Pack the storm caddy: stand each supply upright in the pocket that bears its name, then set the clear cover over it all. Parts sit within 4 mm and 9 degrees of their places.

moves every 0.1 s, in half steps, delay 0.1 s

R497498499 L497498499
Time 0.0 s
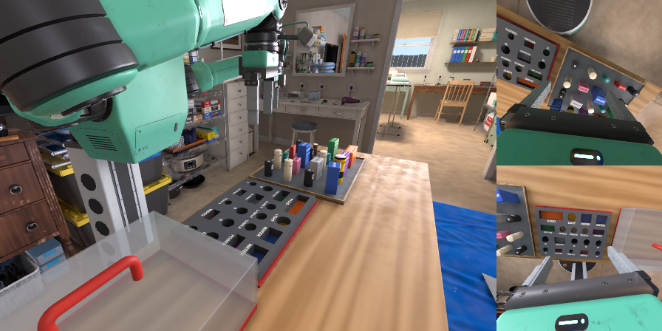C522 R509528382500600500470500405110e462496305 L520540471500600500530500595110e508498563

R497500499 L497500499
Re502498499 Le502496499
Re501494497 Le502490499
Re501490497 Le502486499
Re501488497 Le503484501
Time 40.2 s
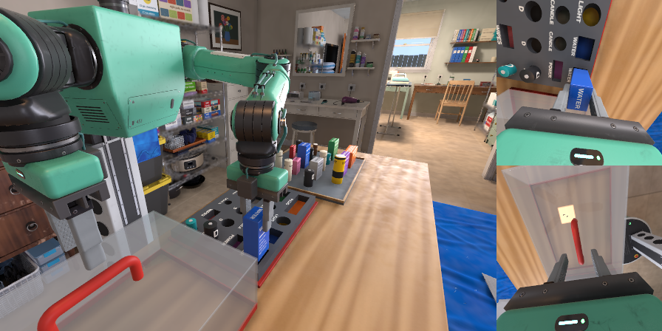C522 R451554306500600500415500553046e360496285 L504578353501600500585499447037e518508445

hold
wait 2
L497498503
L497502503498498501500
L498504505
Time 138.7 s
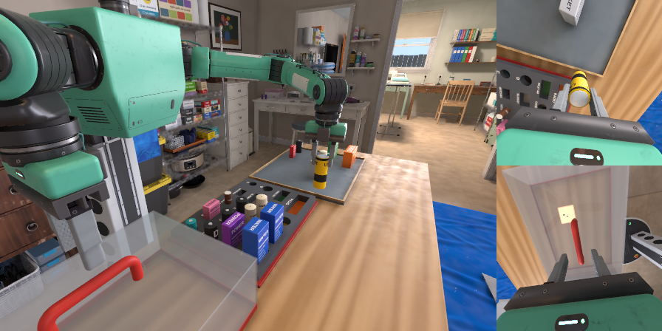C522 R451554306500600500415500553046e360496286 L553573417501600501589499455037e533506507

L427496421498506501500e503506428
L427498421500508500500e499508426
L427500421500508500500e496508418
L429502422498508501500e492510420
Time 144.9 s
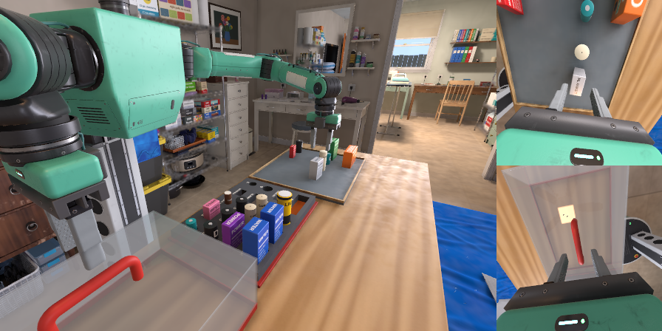C522 R451554306500600501415500553046e360496286 L569575468500600500582500442045e521505548

L534510564e488498521
L521512541
L510512522
L502508510
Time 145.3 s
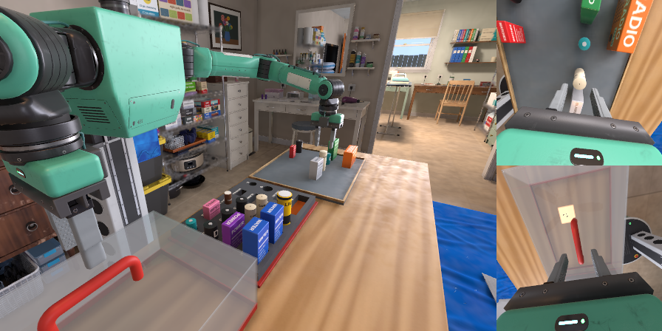C522 R451554306500600500415500553046e360496286 L575578477500600500582500442045e518505551

hold
hold
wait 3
L497498499
hold
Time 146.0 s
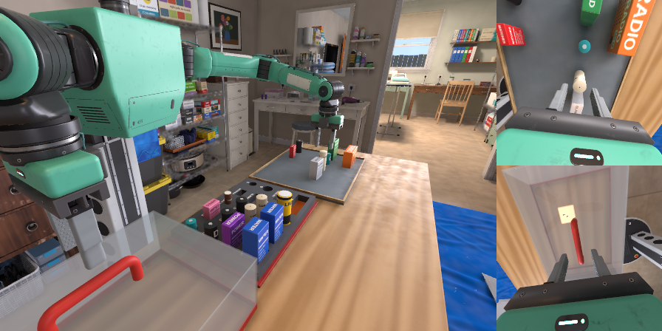C522 R451554306500600500415500553046e360496286 L575578478500600500582500442045e518505551

hold
L498500501
hold
L498500501
L498508501500502500500
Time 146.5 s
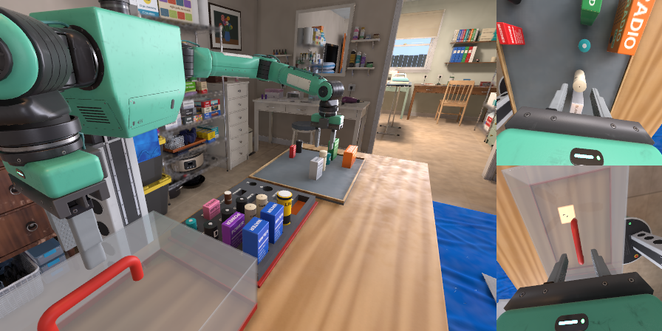C522 R451554306500600500415500553046e360496286 L575579477500600500582500442045e518505551

L500522500
L501538502
L499544503
L498536501
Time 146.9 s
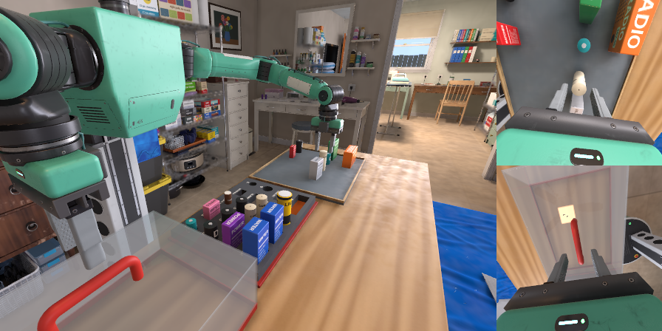C522 R451554306500600500415500553046e360496286 L575584477500600500581500442045e519507550

L498522501
L498510501
hold
hold
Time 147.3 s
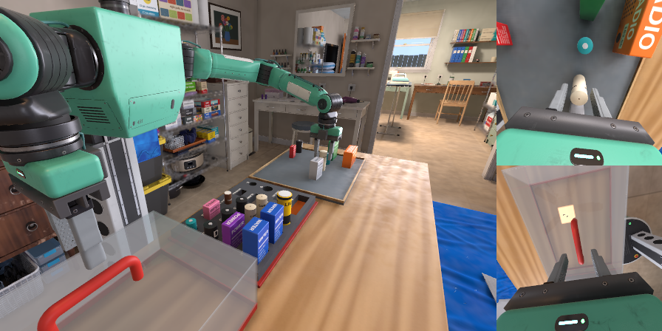C522 R451554306500600500415500553046e360496286 L575590477500600500581500442045e519510549

L498498501500500500480
hold
hold
hold
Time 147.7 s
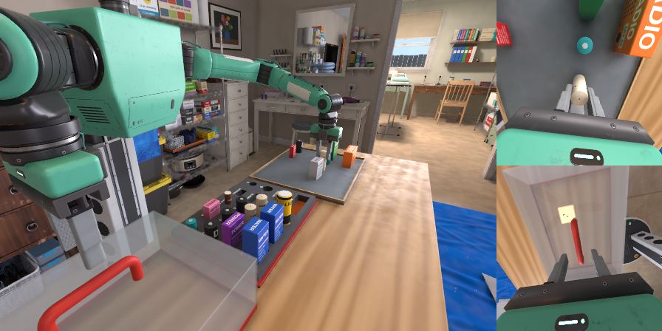C522 R451554306500600500415500553046e360496286 L575590477500600500581500442029e519510549

hold
L498498501500500500496
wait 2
L499482503
L498464501
L494438496e502472504
L490416492e502464504
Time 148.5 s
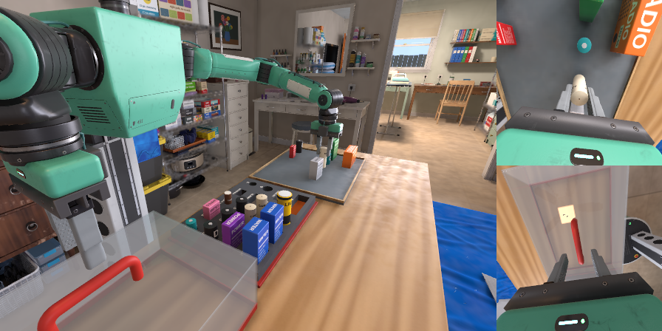C522 R451554306500600500415500553046e360496286 L575582477500600500581500442029e519507550

L481404478e503462501
L470406463e507464492
L455426444
L444448426500498500500
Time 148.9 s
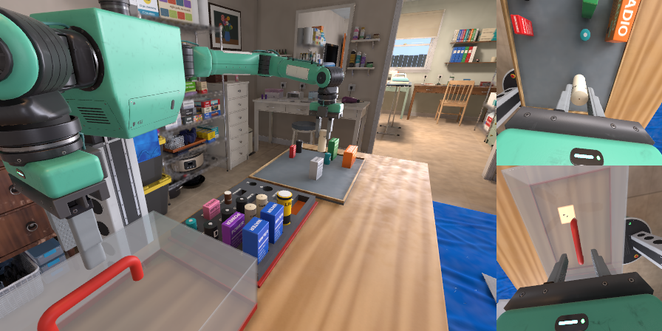C522 R451554306500600500415500553046e360496286 L570565471501600500581500442029e519500551

L437476419
L433498416
L433512416498498501500e526502446
L435520415
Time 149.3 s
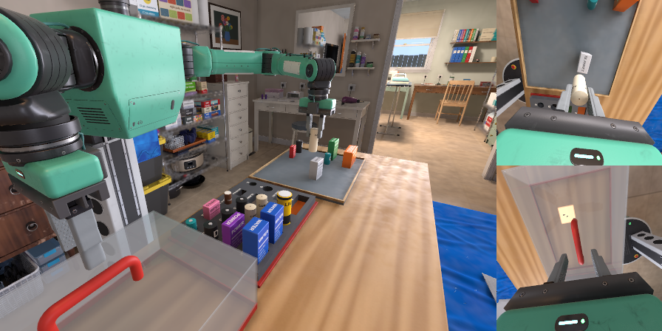C522 R451554306500600500415500553046e360496286 L554561450501600500582500443029e525499540

L433522416
L433522416500498500500
L436522417
L434524418497498499500e519518425
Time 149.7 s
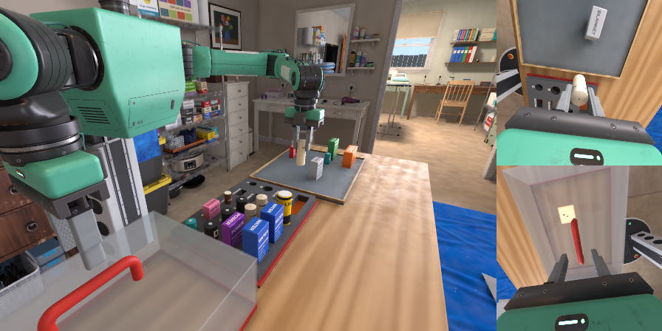C522 R451554306500600500415500553046e360496286 L540567431501600501583500444029e530503525

L434526418e516516420
L434526418498498501500e514516415
L435530420
L439532424
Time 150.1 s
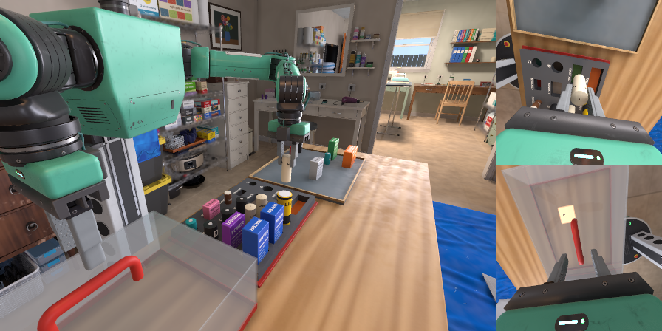C522 R451554305500600500415500553046e360496286 L525573413501600500584499445029e533507506

L449534436
L460532450499498498500
L473528470
L488520488
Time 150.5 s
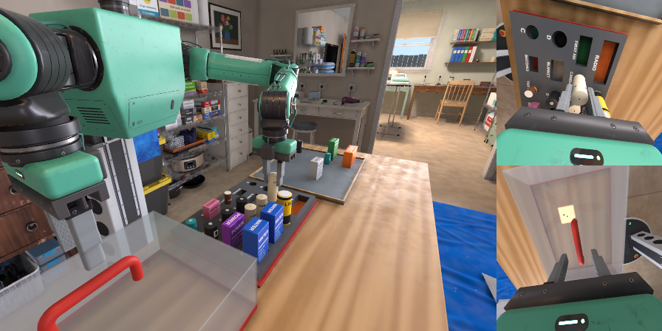C522 R451554305500600501415500553046e360496286 L516581401501600500584499446029e533512493

L495510498
hold
L499498503
hold
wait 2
